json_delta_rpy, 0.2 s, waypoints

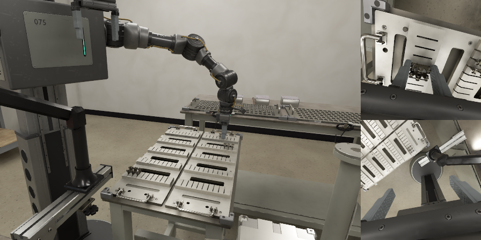R 317 19 501, 0 0 -100, 0 -100 0, 110. L 471 606 43, 0 0 -100, 36 -93 0, 39. Base. Camera 964 -421 479, -57 76 -31, 79 61 2

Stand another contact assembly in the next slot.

{"right": {"position": {"x": 0.1, "y": 0.4, "z": 0.2}}, "left": {"position": {"x": -0.2, "y": -0.2, "z": 0.7}, "rotation": {"roll": 0.1, "pitch": -0.1, "yaw": 0.0}, "grip": 0.26}}
